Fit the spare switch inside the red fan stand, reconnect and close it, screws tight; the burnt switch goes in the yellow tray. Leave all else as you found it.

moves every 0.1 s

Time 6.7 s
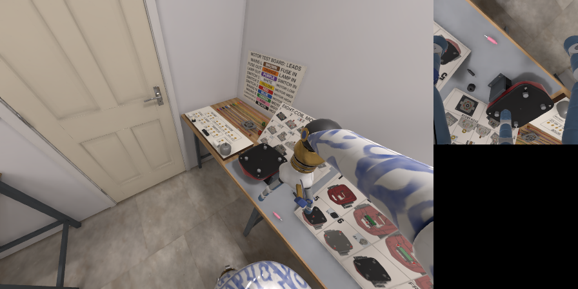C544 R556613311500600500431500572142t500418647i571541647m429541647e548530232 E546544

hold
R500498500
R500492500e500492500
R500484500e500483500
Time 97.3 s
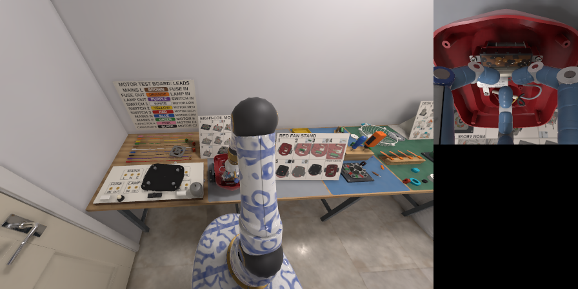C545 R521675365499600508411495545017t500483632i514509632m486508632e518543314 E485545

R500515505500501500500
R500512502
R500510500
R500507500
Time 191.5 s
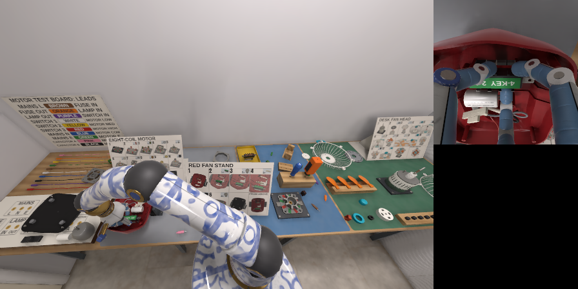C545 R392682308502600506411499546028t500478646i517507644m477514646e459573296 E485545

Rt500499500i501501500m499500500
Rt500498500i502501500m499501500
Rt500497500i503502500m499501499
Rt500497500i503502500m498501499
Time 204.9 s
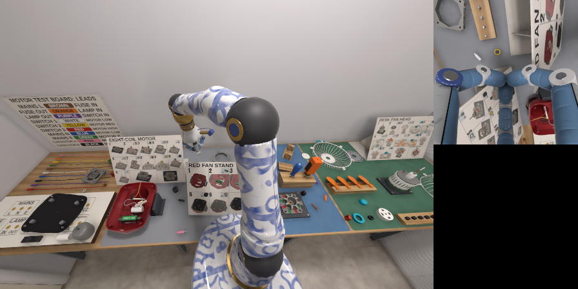C545 R473626366515599502438511422003t500491632i508505633m491505633e516539306 E485545

R452497469500505503500
R452500468500504502500
R453505470500504502500
R454510471500504503500
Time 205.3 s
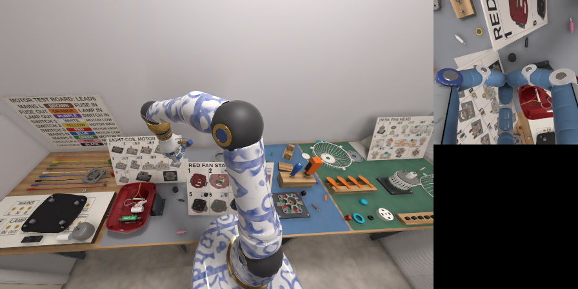C545 R452627353512599502433510427003t500491632i508505633m491505633e508540304 E485545

R455516471499504503500
R457521472499504503500
R457525473500505503500
R458525473500505503500
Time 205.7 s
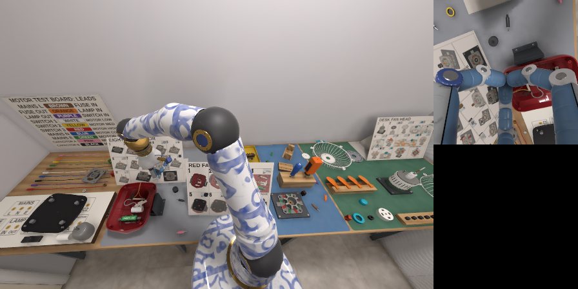C545 R436635342510600501428508431003t500491632i508505633m491505633e498544306 E485545

R458526472500504503500
R458526473500504503500
R458526473500504503500
R458526473500504503500
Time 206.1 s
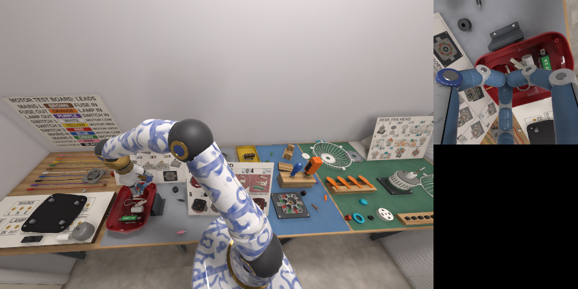C545 R415648328507600500423505436003t500491632i508505632m491505633e485552307 E485545

R457526473500504503500
R457526473500504503500t500503498i496497496m505497496
R458526473501504503500
R459527474501504504500
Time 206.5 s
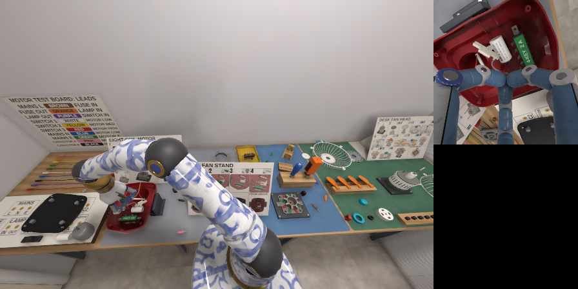C545 R397660316504600500419503441003t500491632i508505632m491505633e471563305 E485545

R463530477500504504500
R469532481500504503500
R479527488500503502500
R489519494500502502500
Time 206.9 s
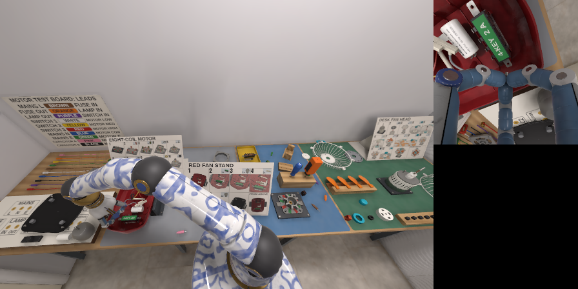C545 R386671309502600500416501445003t500491632i508505632m491505633e460576301 E485545

R496510498
hold
hold
hold
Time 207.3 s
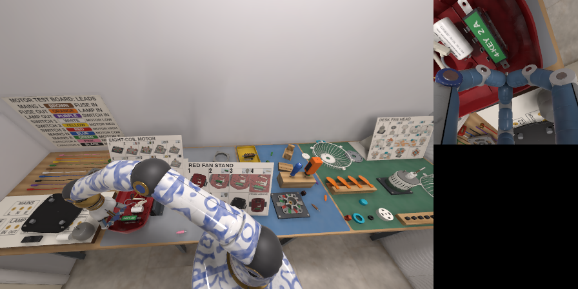C545 R385674308500600500416500446003t500491632i508505632m491505633e459577301 E485545

R500503501
R500507501i496497498
R501511501
R501512501
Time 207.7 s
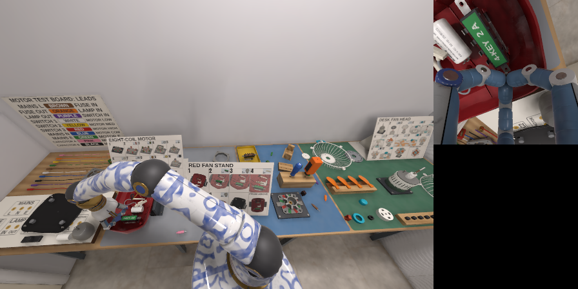C545 R385677309500600500416500446003t500491632i508505632m491505633e458579301 E485545

R500510501
R500508501
R501505501
R501502500
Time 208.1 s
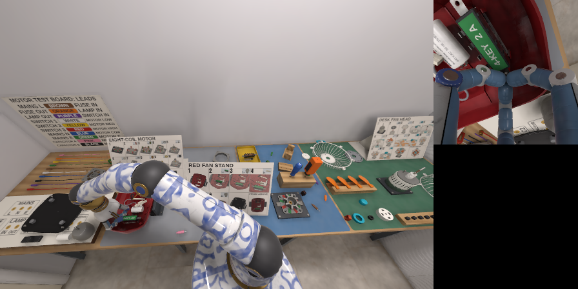C545 R385680309500600500416500446003t500491632i508505633m491505633e457580301 E485545

hold
R500501500
hold
hold
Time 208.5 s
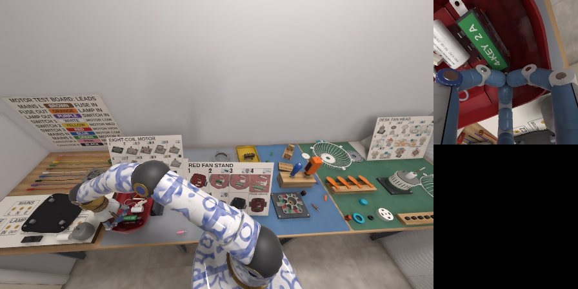C545 R385680309500600500416500446003t500491632i508505633m491504632e457580301 E485545

R500501501
hold
R499501501
R499501500
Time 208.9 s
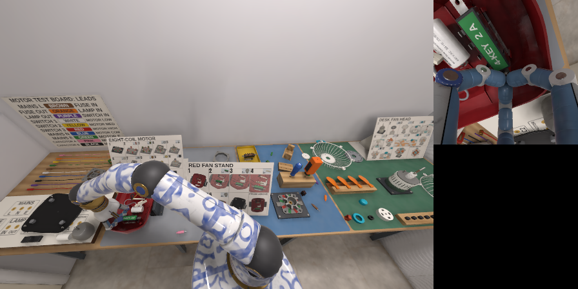C545 R384680309500600500416500446003t500491632i508505633m491505633e457581302 E485545

R499501498
R501501498
R502501499
R502500500
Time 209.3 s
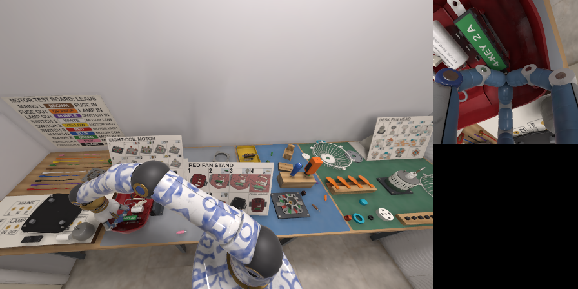C545 R385680309500600500416500446003t500491632i509505633m492504632e457580301 E485545

R502500501
R501500502i496496497
R500500502
R499500502
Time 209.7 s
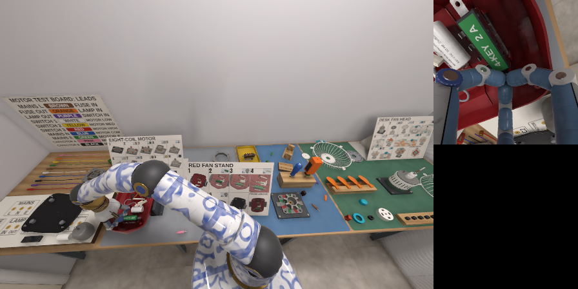C545 R385680309500600500416500446003t500491633i509505633m492504632e457580302 E485545

R499500500i496497496m504498497
hold
hold
R500500499
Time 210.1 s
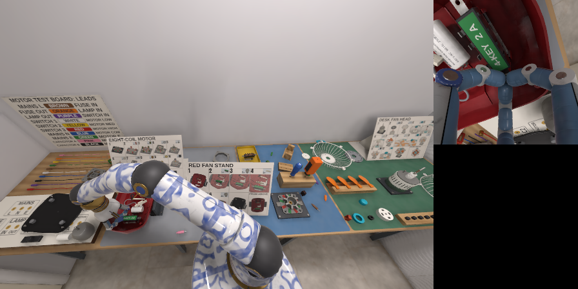C545 R385680309500600500416500446003t500491633i509505632m492504632e457581302 E485545

hold
hold
R500501500
Rm504498498
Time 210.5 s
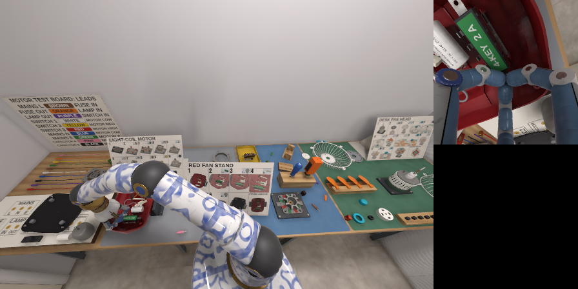C545 R385681309500600500416500446001t500492632i508504631m492504632e457581301 E485545

R500501500
Ri497499499m504498498
R500499500
R500496500t500504501i497499502m504498501
R500489500
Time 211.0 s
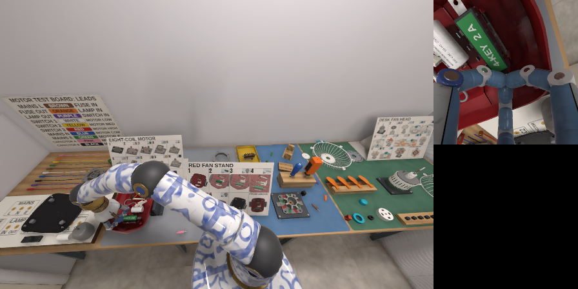C545 R385680309500600500416500446000t500492632i507504632m493504632e457581301 E485545

R501484500t500500501i500500501m501500500
R501484500t500504497i495497497m505497496
R500487500t500506496i493496495m507496494
R500493500m507496495
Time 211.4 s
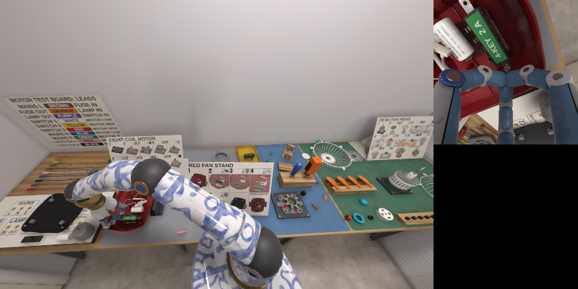C545 R385674309500600500416500446000t500493634i506504633m493504634e459577301 E485545

hold
Rt500504498i496497498m505497497
R500498500
R502492501500501500500t500500498i499499498m502498497
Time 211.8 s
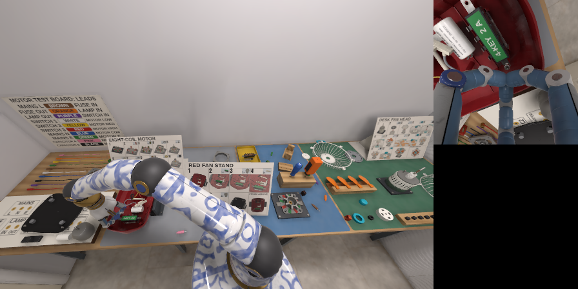C545 R385673309500600500416500446000t500493634i506504634m493504634e459577301 E485545

R506485503500502500500t500494498i504502498m497501498
R516476508500506501500t500491499i507504499m494503499
R526471514499510501500
R536470520499513501500t500496500
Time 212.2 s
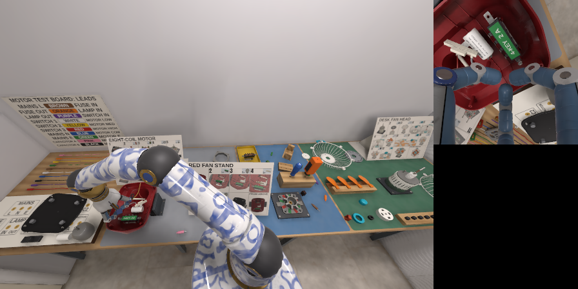C545 R393662313498600500410498456012t500485633i512507632m488507633e466567302 E485545

R541472524499516501500
R544473525498517501500
R545473525498517501500
R544473525499517501500
